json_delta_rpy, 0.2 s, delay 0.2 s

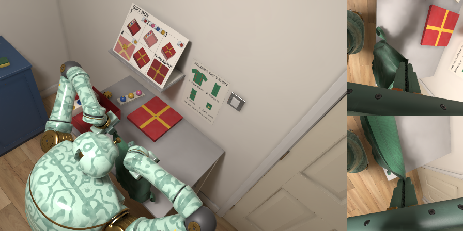R 316 -111 1133, 40 1 -92, 92 2 40, 3. L 309 137 1132, 40 1 -92, 92 2 40, 3. Base. Camera -59 -422 2097, 52 37 -77, 72 -68 16

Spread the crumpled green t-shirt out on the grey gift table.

{"right": {"grip": 0.02}, "left": {"position": {"x": 0.3, "y": 0.1, "z": -0.1}}, "base": {"forward": 20.8, "left": 11.4, "turn_left": -1.7}}
